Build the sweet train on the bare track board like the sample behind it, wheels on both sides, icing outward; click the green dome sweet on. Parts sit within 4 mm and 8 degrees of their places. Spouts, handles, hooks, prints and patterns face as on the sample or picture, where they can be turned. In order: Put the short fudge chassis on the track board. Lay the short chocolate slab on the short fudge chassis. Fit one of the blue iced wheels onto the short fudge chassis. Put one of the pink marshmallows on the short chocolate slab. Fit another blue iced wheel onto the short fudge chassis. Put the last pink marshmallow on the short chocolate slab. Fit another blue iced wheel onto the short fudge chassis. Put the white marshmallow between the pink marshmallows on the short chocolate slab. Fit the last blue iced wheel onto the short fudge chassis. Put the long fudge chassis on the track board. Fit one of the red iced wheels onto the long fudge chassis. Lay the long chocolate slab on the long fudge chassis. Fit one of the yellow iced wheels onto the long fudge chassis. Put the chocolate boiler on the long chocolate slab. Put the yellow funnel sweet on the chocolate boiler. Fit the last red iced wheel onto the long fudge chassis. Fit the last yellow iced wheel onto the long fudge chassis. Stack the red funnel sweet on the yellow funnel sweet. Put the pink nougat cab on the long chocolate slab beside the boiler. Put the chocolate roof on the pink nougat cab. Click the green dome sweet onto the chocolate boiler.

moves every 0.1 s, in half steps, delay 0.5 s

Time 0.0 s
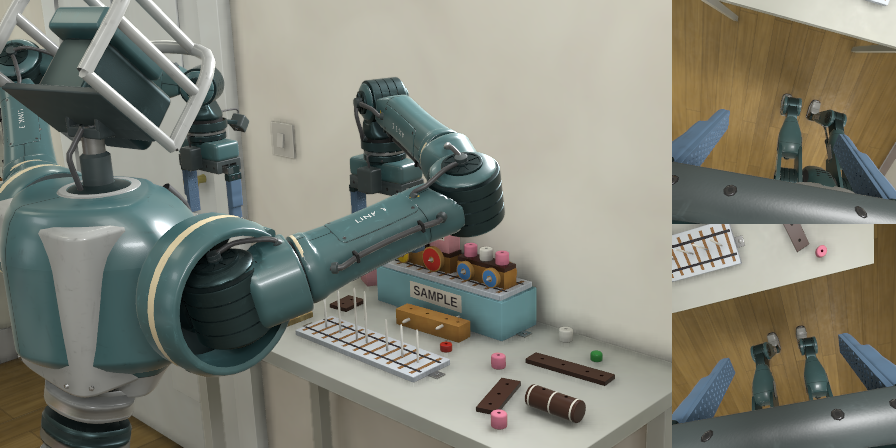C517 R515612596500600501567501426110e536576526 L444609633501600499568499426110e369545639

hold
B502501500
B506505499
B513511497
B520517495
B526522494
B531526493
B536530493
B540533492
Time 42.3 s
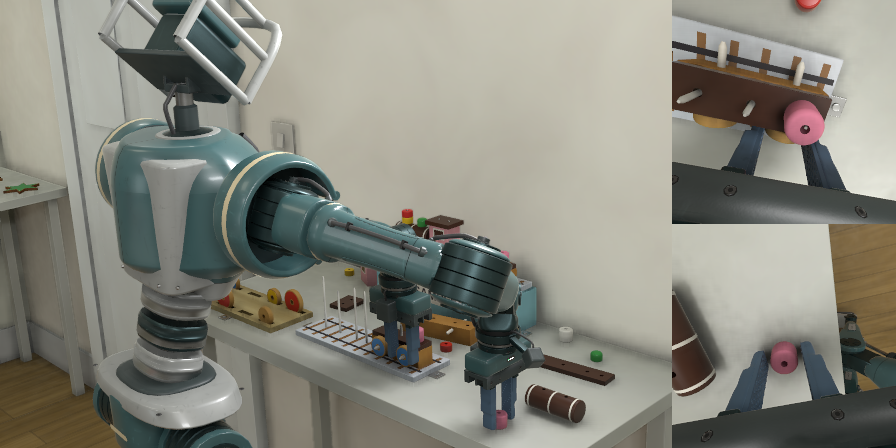C517 R556689592501600501426501433036e536603526 L521684644502600500568499426039e470628700

hold
L500500500500500500511
hold
hold
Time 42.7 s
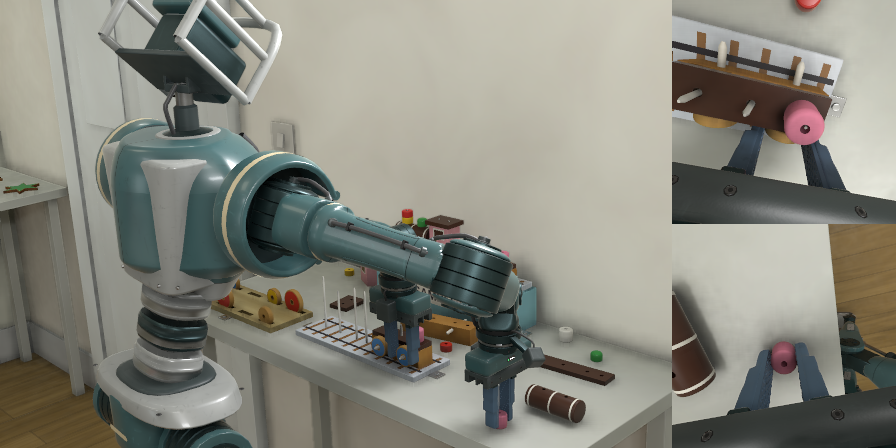C517 R556689592500600501426501433023e537603526 L521684644502600500568499426039e470628700

hold
hold
hold
L500492500
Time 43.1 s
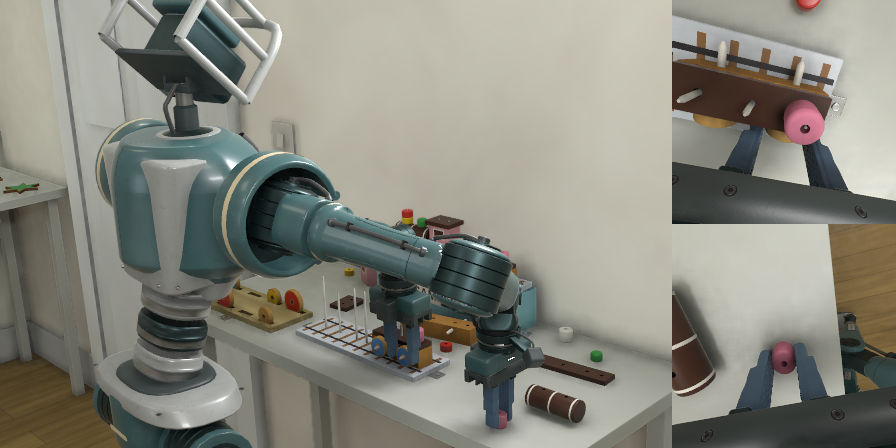C517 R556689592500600501426501433023e537603526 L520684644502600500568499426050e470628700

L500480500
R500494500 L497470503
R500484500 L491468508
R495470510 L474472519500502500500
R485458528 L451480538500508500500e471490554
R471452554e522496526 L427488557501526499500
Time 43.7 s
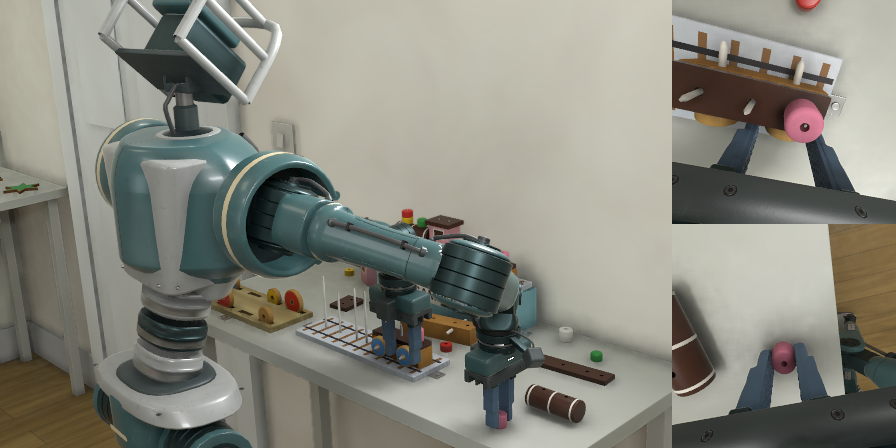C517 R556689592500600501426501433023e537603526 L520682644502600500568499426050e470627701

R456456579 L410492571503552497500
R446462594 L404494576502574496500
R440466603 L404496576502586496500
R438468607 L407498576503590494500
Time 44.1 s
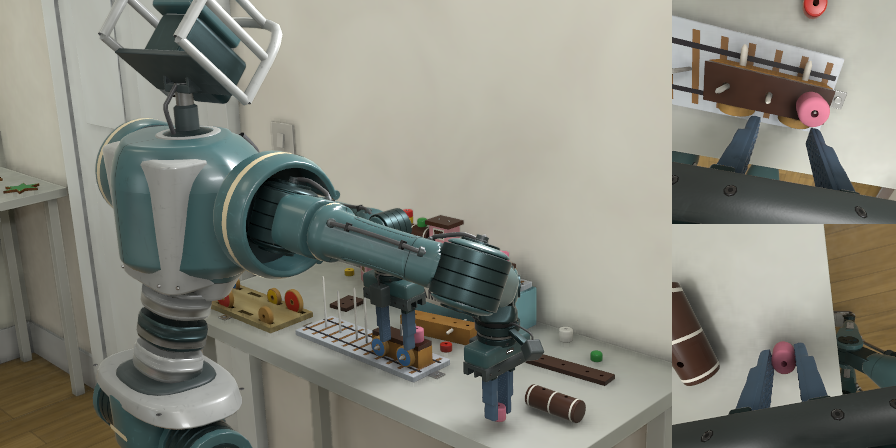C517 R555683594500600501426501433023e537602526 L515676648502600500566499425050e467625707

R438468607 L408496578502592493500
R438470607 L408496578500592494500
R440470605e528502621 L410496579499590496500
R440470605 L412496579497590494500
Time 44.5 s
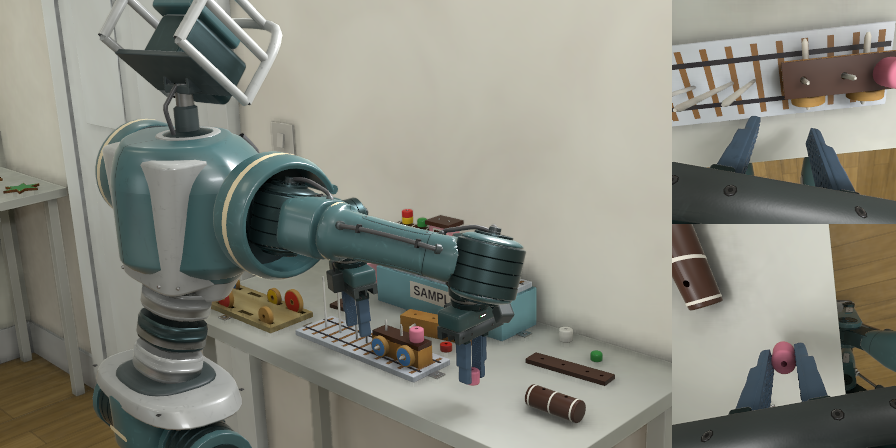C517 R544675612500600500426500433023e545604539 L496675663506600500525498403050e451622726

R440470603 L415496579497588494500
R443474597 L418496576496588496500
R450480587 L422496578496586496500
R458488575 L424496579496584496500
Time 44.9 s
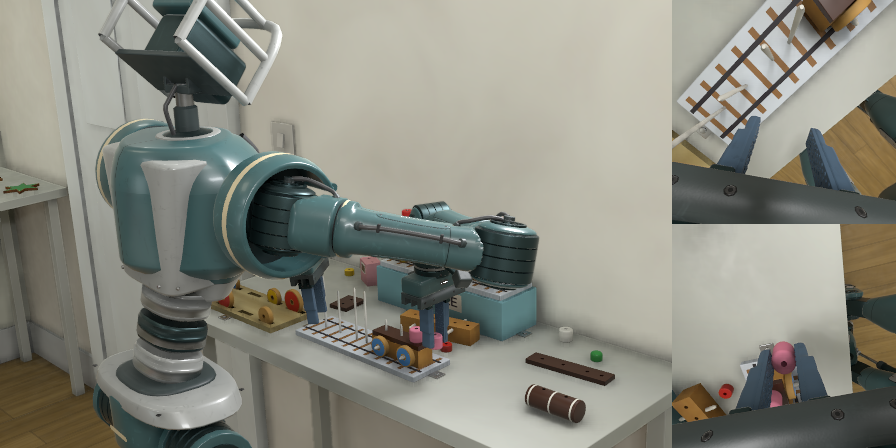C517 R531668635500600500426500433023e553606563 L477674679510599495461499408050e424614740

R468502554 L425498581496584498500
R480514535 L426498582494584500500
R491524517 L428496587494586500500
R497526506 L426496591494588500500
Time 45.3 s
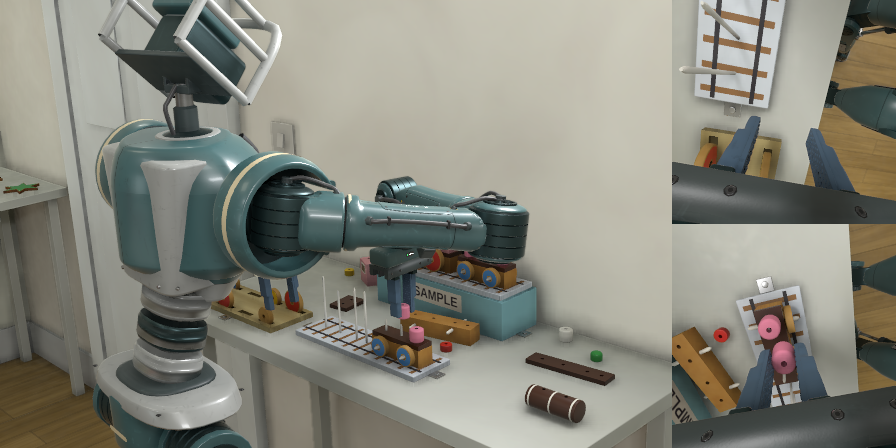C517 R519663655500600500426500433023e553606588 L460673695508599486415499448050e393604742

R500518500 L425496595496590501500
L425496598494590503500
L424496601494578503500
L427498601497562503500
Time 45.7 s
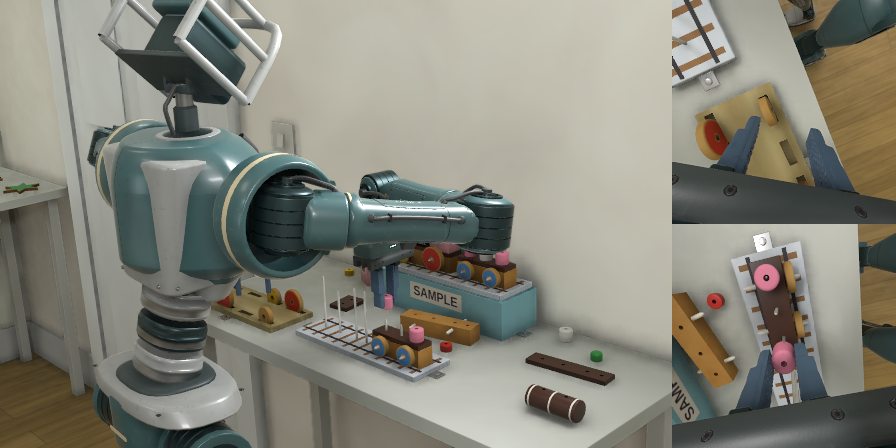C517 R515665663500600500426500433023e550608597 L445672713499598479400500505050e373599736

L439504584500538503500
L455508564500518503500
L476514536500506500500
L491518514
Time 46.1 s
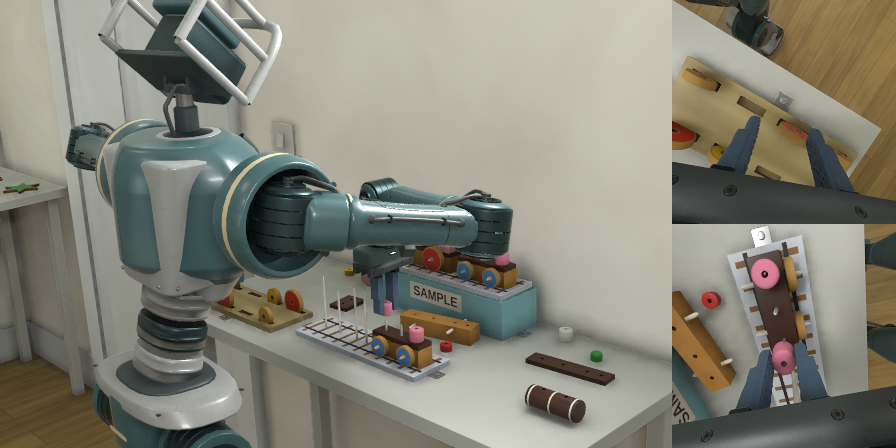C517 R515667663500600500426500433023e550609597 L429671733486597479420501560050e366596732

L499514501
L501506501
hold
L500500500
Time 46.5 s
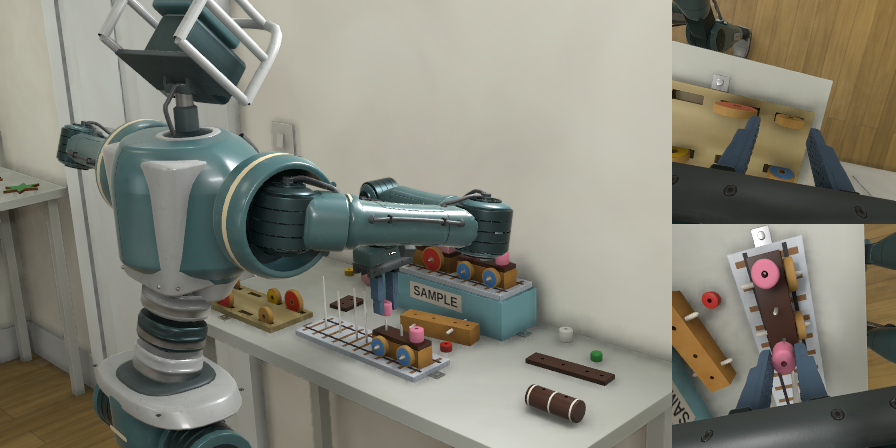C517 R515667663500600500426500433023e550609597 L419673747482596481432501573050e363595730

hold
L500510500
L500522503
L500520503
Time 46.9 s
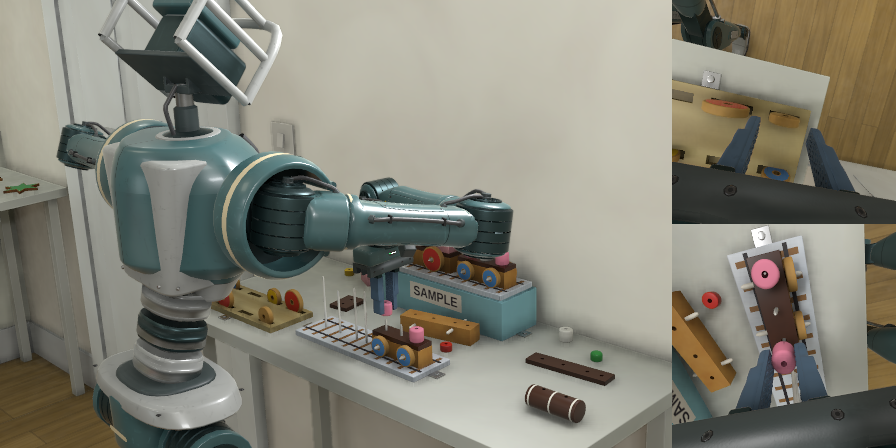C517 R515667663500600500426500433023e550609597 L419675747482597482432501574050e364596730

hold
hold
hold
R500504500 L500522500
R499508501 L500542500500500500497
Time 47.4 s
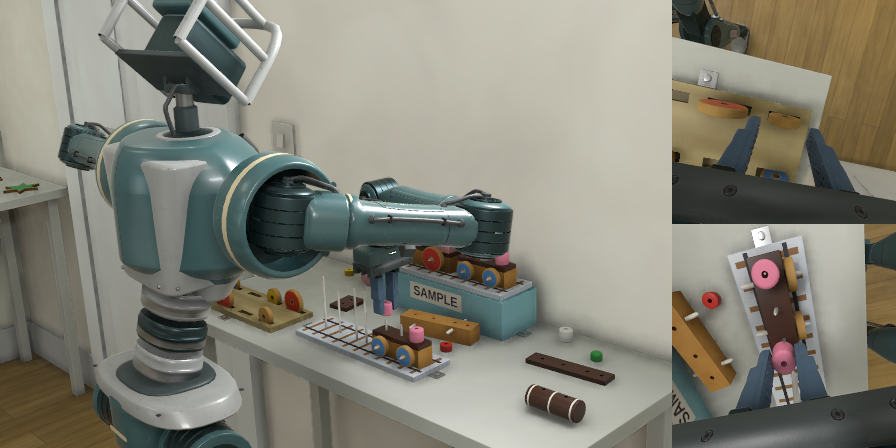C517 R515667663500600500426500433023e550609597 L419678747482597482432501574050e365596731

R499516501 L500542500
R500520500 L500528500500500500497
R499528499 L499514499
R499532499 L500504500500500500497
R500526500
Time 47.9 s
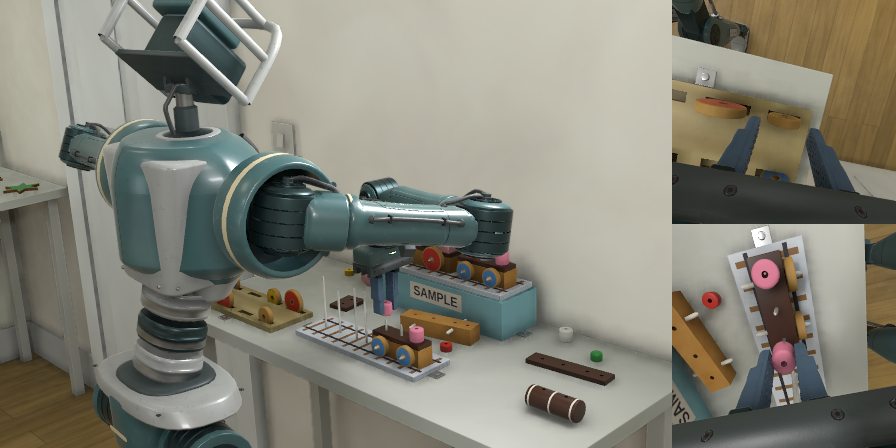C517 R515668663500600500426500433023e550609597 L419681747482597482432501574050e366597731

R500514500 L501500501500500500497
hold
R500502500 L500500500500500500497
hold
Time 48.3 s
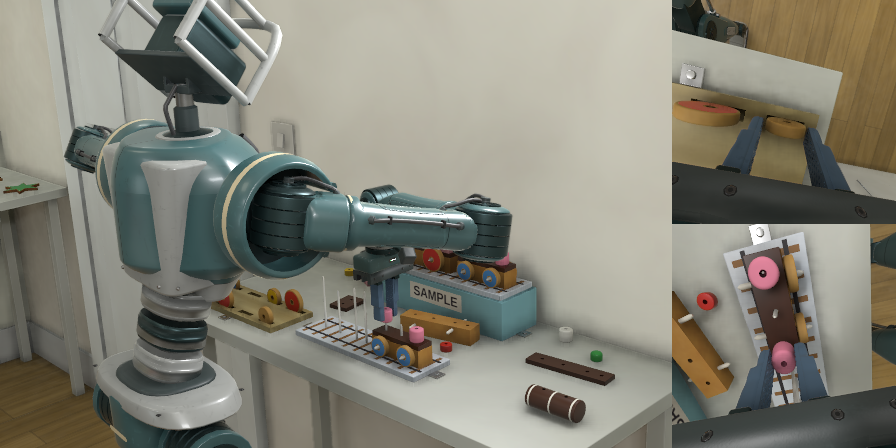C517 R514672663500600500426500433023e549612597 L419686747481597482432501573041e367598732

hold
R500502500500500500513 L500488500
L501472499
R500500500 L506448497
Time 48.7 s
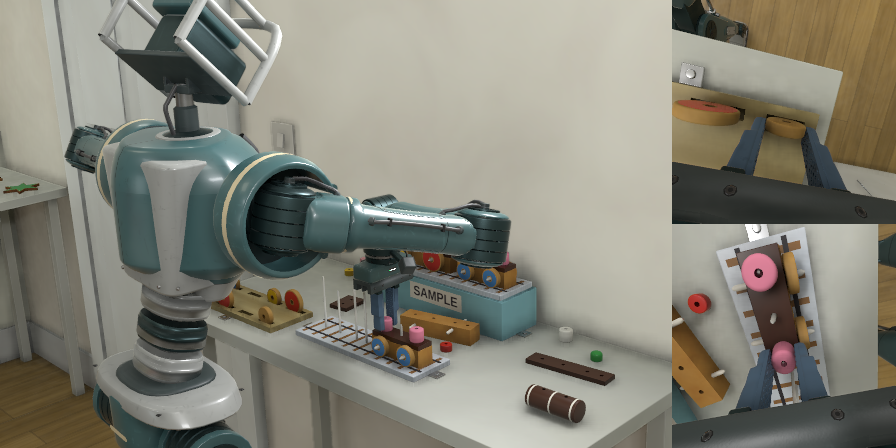C517 R514675663500600500426500433023e549613597 L419686747481596481432501574039e367598732

R500496500 L513430493
R500484500 L539422483
R504474499 L565428470
R519466496 L591456456
R538466494499498499500 L607484447
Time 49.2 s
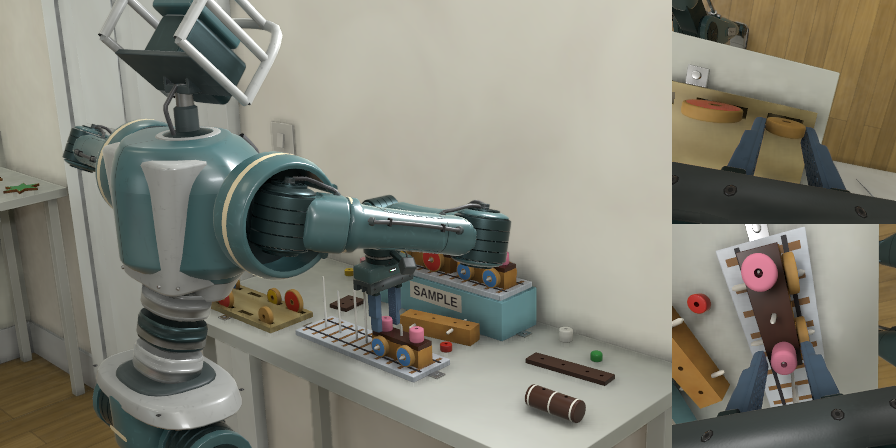C517 R514675663500600500426500433036e549613597 L419680747481597482432501574039e366597731

R567478487497484497500 L614504443500500500500
R590492482495468494500 L612510442e602526536
R598502479493454490500 L612512439e611520531
R594508483491446487500 L611512437500500500500
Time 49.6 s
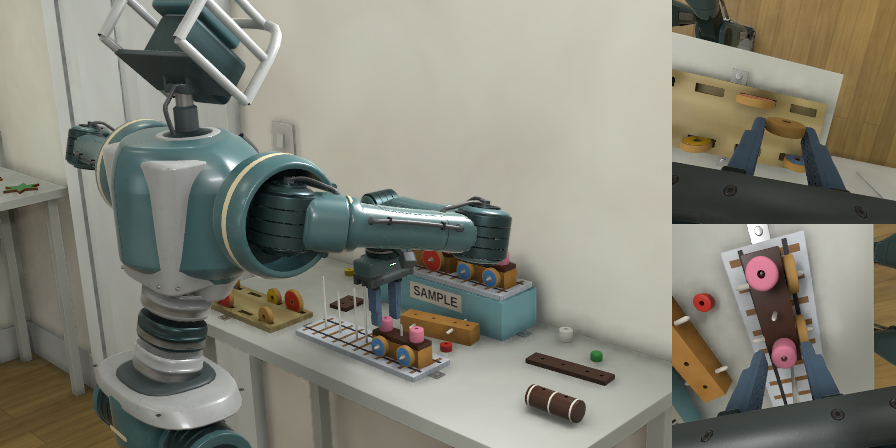C517 R516671663500600500426500433036e550611596 L431666741481597482432501574039e370597734

R591510489492442486500 L608512434
R591508495493442484500 L607512433
R591510497496442484500 L606512429
R590510503498442483500 L603512426
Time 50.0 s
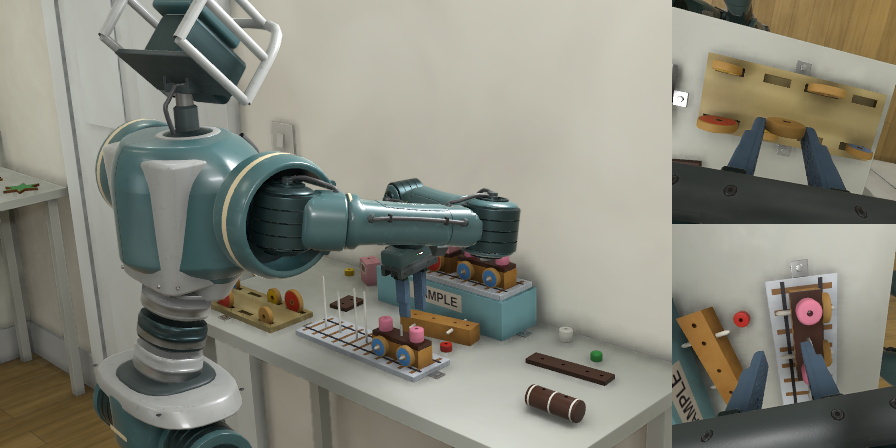C517 R532668660505600498441501419036e552606590 L455668729481596482432501574039e391602742

R590510506498442483500 L600512423
R589508513501442483500 L599512421e614514464
R589510519502444485500 L598512417e612510456
R588510521505444485500 L595510414
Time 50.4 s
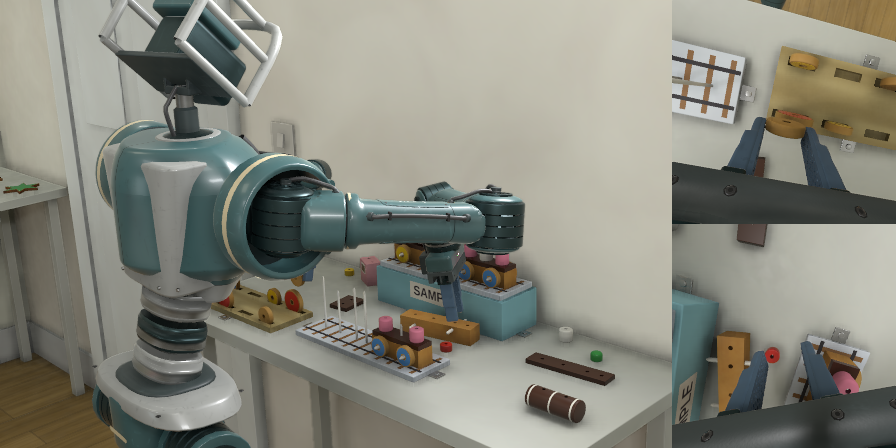C517 R551670658517599497478501402036e553604586 L477670715480596482432500574039e416608743

R585510527505442485500 L592512411
R584508531508442485500 L591512413
R585510535509446486500 L585514415
R587514534509452489500 L578518422
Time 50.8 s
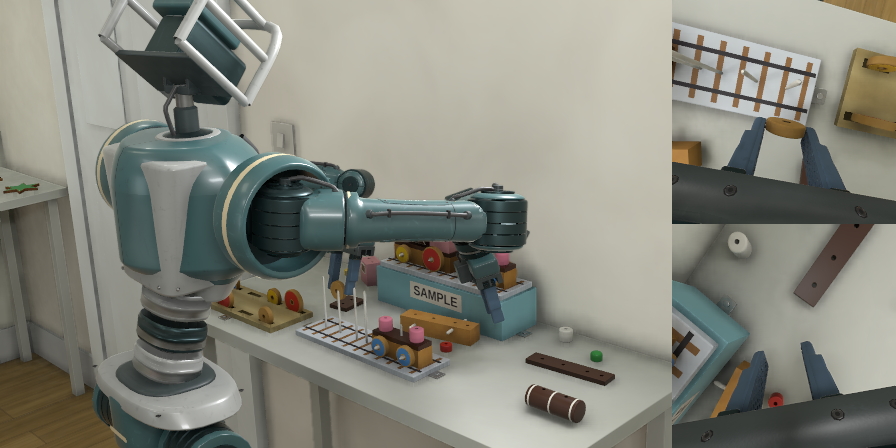C517 R570671661528596506519501402036e554603584 L498672698480596482432500574039e439611736

R575516531504468493500 L560526441e559508434
R559518525 L538532462500500500500
R532520517 L518532484
R511520506 L504530496
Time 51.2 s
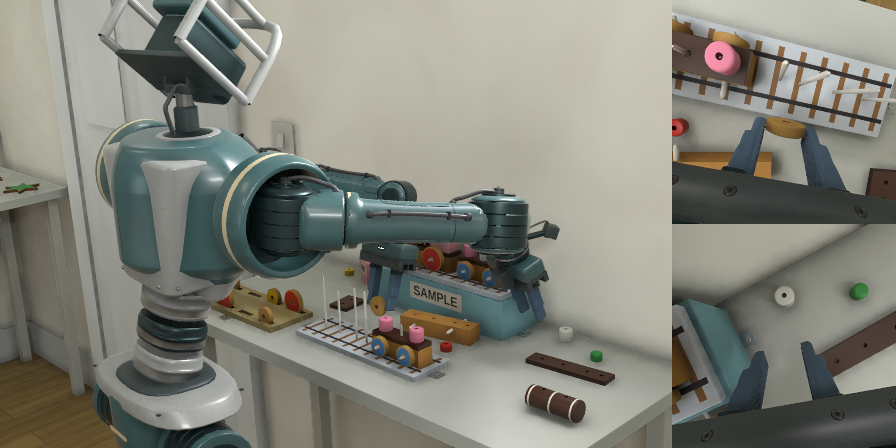C517 R588673667532592523556501417036e554604583 L517675680480596481432500574039e460614722

R501514501 L501518501
hold
hold
hold
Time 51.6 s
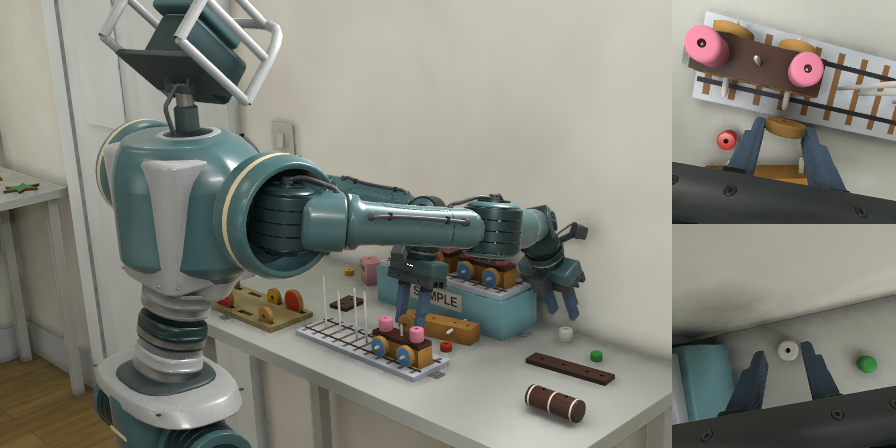C517 R601677672531590529567500426036e552608590 L526681671479596481432500574039e469617710

R503508500 L497500497
R507520502 L495502494
R506536503 L489502491
R503544503 L485502487
R499540501 L482500484
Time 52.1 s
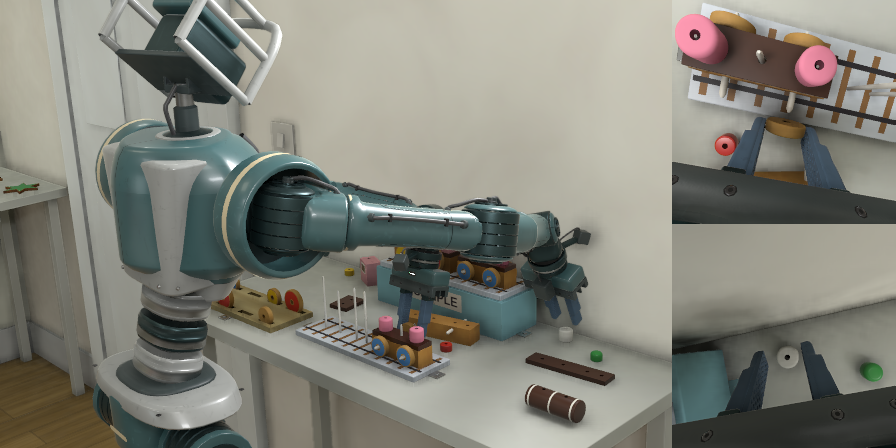C517 R601678672532590529567501426036e552609591 L526683671480596482432500574039e468618710

R500526500 L482500484
R500512500 L485500487
L490500490
L496500496
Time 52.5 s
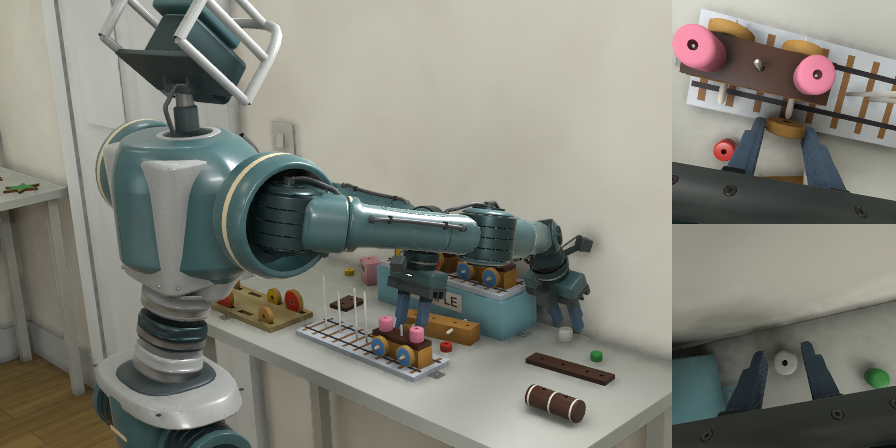C517 R602685672532590529567500426036e550613594 L524684669480596482432500574039e468619711

hold
hold
hold
R500502500500498500487
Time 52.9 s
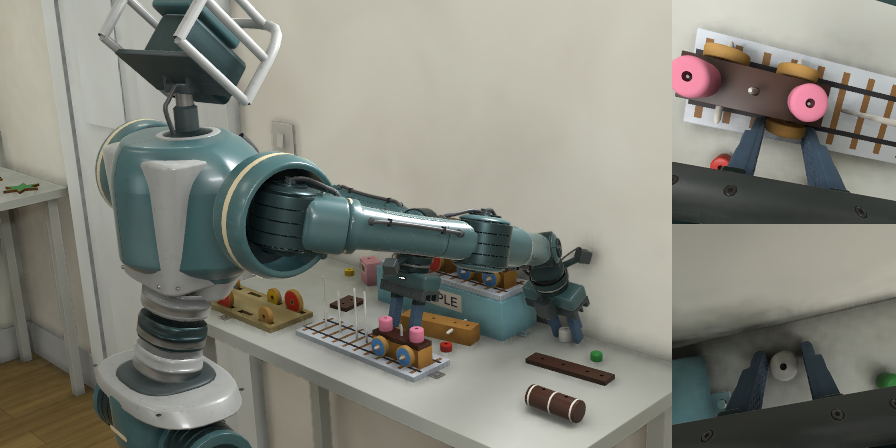C517 R602688672532590529567500426036e550614595 L521684666480596482432500574039e466619712

hold
hold
R496502504501500501500
hold
R500502500500500500497
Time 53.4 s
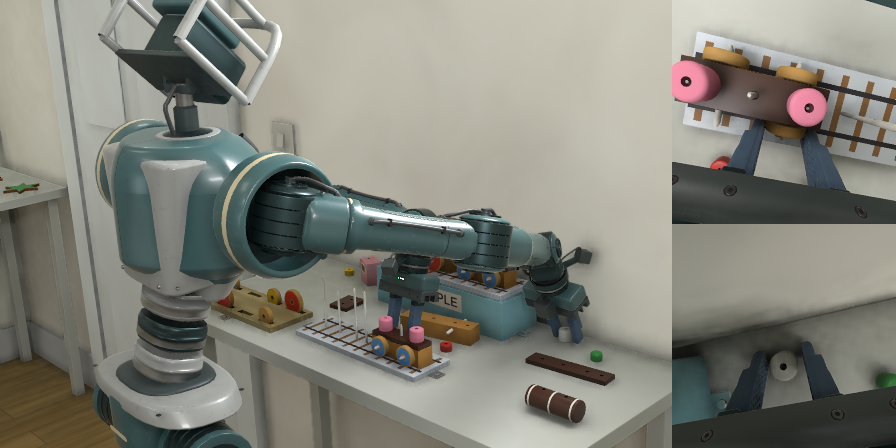C517 R602688672532590529567500426035e550614594 L521684666480596482432500574039e466619712

R500502500500500500500
hold
hold
hold
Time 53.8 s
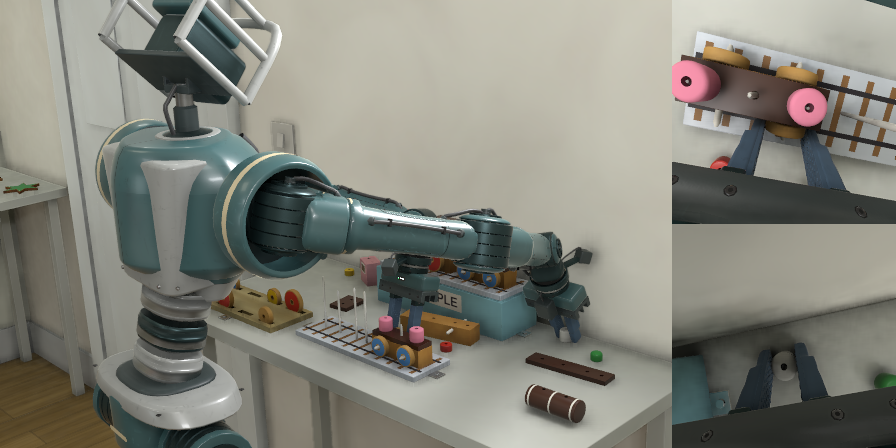C517 R602688672532590529567500426023e550614594 L521684666480596482432500574039e466619712

hold
R500500500 L500500500500500500511
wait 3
R500498500
R500490500
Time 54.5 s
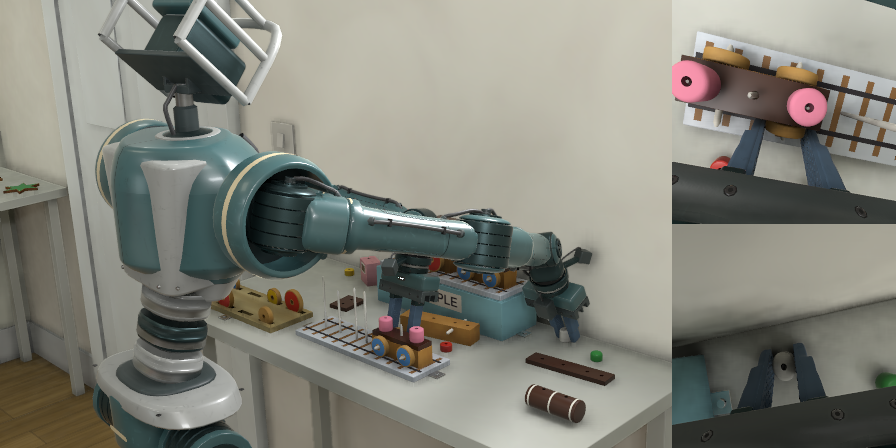C517 R602688672532590529567500426021e550614594 L521684666480596482432500574039e466619712

R499480499 L501496501
R485476492 L503486503
R467476485500502500500 L505476506
R444476473500510500500 L501470510
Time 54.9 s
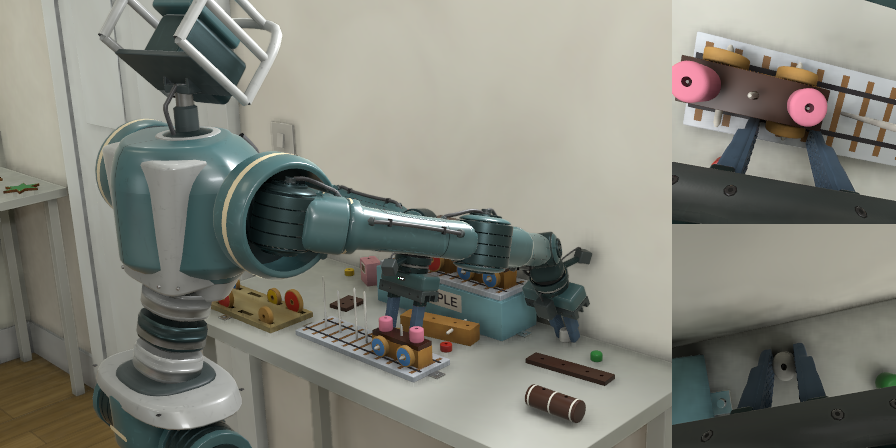C517 R602688672532590529567500426021e550614594 L521684666480596482432500574050e466619712

R429474465500520500500 L492470521500498500500
R422474461500530500500 L476476542500494500500
R423476462500536500500 L458484564500482500500
R423478465500540500500 L444492580500456500500
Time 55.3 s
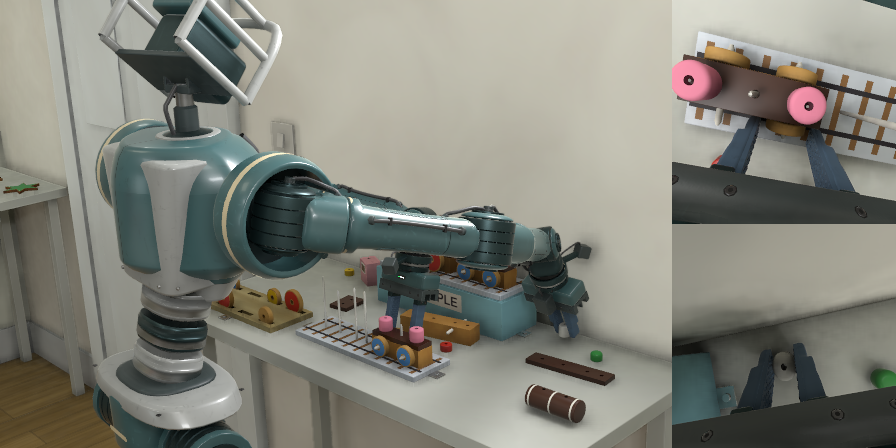C517 R600684671532590529567500426021e551611590 L521682667480596482432500574050e467618712

R420478468500540500500 L436496587500432500500e398496581
R420478470500540500500 L436496587500418500500
R420478476499540501500 L438494583499414501500
R419478480499538501500 L438496580499412501500
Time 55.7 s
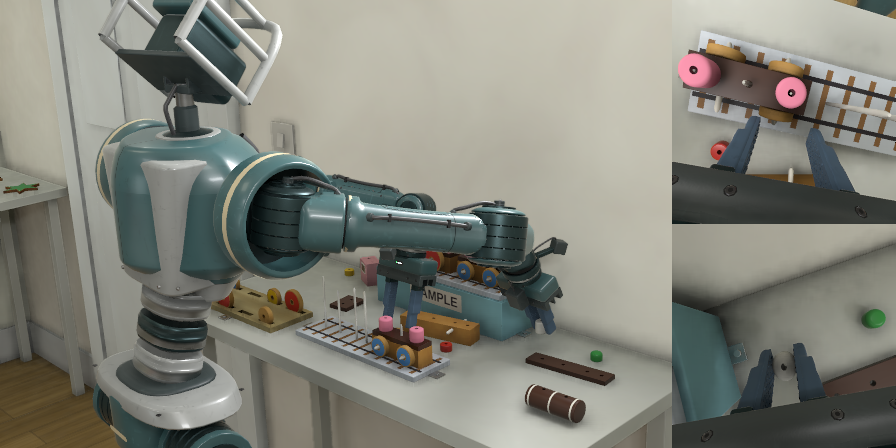C517 R586679664536590524555501416021e554607579 L518676673481596481430500571050e460616720

R416478486499538501500 L436496581500410500500
R415478489500540500500 L434496581500410500500
R415480494500540500500 L434496581499410501500e379478520
R415480497499540501500 L431496578499412501500e384472510
